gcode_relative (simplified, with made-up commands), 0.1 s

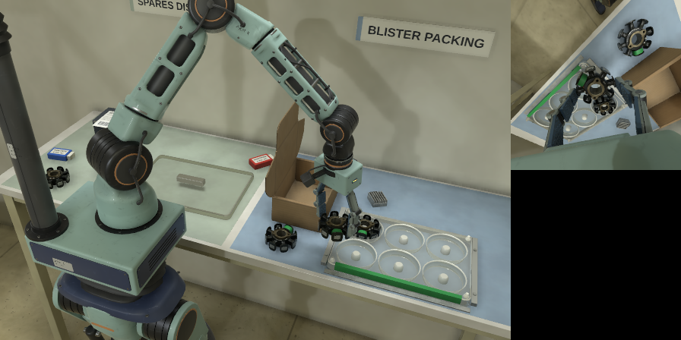R 267 -429 127, 11 -6 -99, 45 89 0, 86. Base. Camera -660 -565 897, 77 29 -56, 36 -93 1

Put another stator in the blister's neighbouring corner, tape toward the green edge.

G91 G1 X2.0 Y-14.0 Z-7.1 A0.0 B-0.2 C-5.0 S76.0
